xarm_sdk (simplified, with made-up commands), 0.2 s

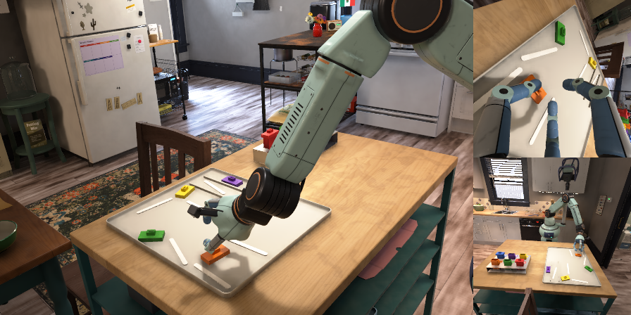R 532 332 72, 74 -10 -67, 22 -90 38, 40, tips 0 -28 147, 24 14 147, -24 15 147. Base. Camera -38 828 574, 64 -65 -40, -73 -68 -6
arm.set_servo_cartesian([532.3, 331.7, 71.6, 150.3, -39.9, 34.1])
arm.set_gripper_position(242)
arm.move_thumb(0.0, -28.2, 146.8)
arm.move_index(24.3, 14.0, 146.7)
arm.move_middle(-24.1, 14.9, 146.7)
base.move(0.0, 0.0, 0.0)

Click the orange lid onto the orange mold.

arm.set_servo_cartesian([531.5, 336.6, 66.7, 150.5, -40.1, 34.2])
arm.set_gripper_position(241)
arm.move_thumb(0.0, -28.4, 146.8)
arm.move_index(23.9, 13.9, 146.3)
arm.move_middle(-24.0, 15.3, 147.0)
base.move(-0.1, 0.1, 0.0)
